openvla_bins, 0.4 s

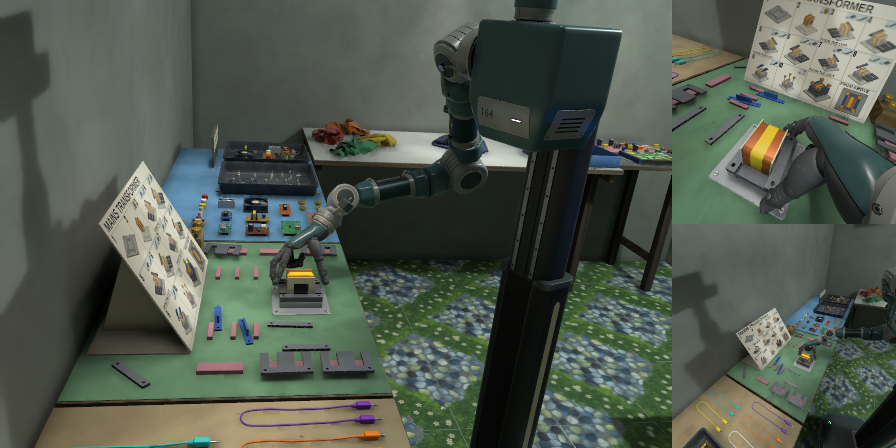R -82 130 1349, -1 99 -10, -97 -3 -24, 96, tips 15 -12 123, 24 106 124, 6 106 125, -10 40 65, -21 38 59. Base. Camera 644, 7 -93 -35

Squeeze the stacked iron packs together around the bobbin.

128 115 129 128 128 128 255 128 128 128 128 128 128 128 128 128 128 128 128 128 129 128 128 128 128
